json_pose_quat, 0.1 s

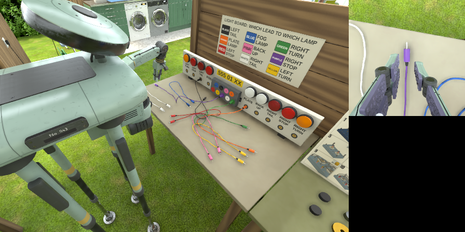R 609 470 894, -12 17 -98, 98 17 -9, 24. Base. Camera 44 -544 1559, 43 60 -68, 81 -59 -1
{"arm": {"position": [0.609, 0.470, 0.894], "rotation": [0.100, -0.642, -0.760, -0.026], "gripper": 0.024}, "base": [0.000, 0.000, 0.000]}

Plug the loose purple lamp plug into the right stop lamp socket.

{"arm": {"position": [0.609, 0.470, 0.889], "rotation": [0.100, -0.643, -0.759, -0.027]}}
